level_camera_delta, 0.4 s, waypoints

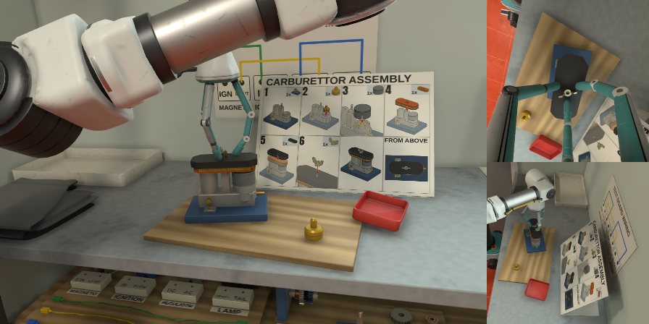R -54 223 771, 0 100 0, 39 0 92, 34, tips 0 -24 199, 20 12 200, -21 11 200. Base. Camera 370, -2 31 95, 100 6 0

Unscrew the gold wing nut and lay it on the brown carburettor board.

R500500500500631499499t500500500i499500499m500500500 B500500500
